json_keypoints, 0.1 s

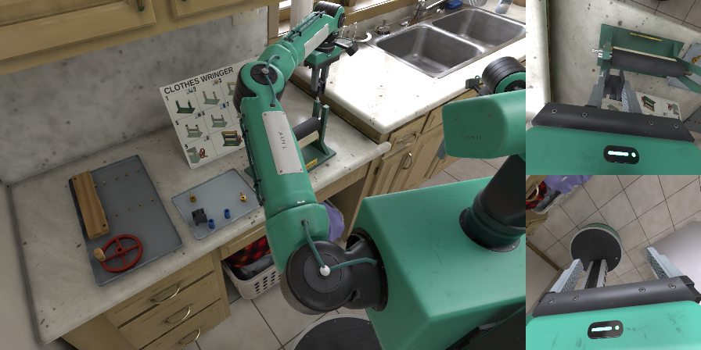R 364 -253 279, 0 0 -100, 0 -100 0, 110. L 730 19 289, -1 0 -100, -48 88 0, 29. Base. Camera -145 378 856, 67 -13 -73, -20 -98 0
{"right": {"points": [364.2, -253.0, 398.6, 364.0, -188.0, 278.5, 363.9, -318.0, 278.6]}, "left": {"points": [730.7, 19.4, 408.7, 718.1, 40.7, 288.8, 741.6, -1.9, 288.6]}, "base": [0.0, 0.0, 0.000]}

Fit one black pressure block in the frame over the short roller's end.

{"right": {"points": [363.9, -252.4, 398.8, 363.8, -187.5, 278.8, 363.7, -317.5, 278.9]}, "left": {"points": [735.9, -2.9, 408.7, 725.3, 17.3, 288.8, 746.5, -21.7, 288.6]}}
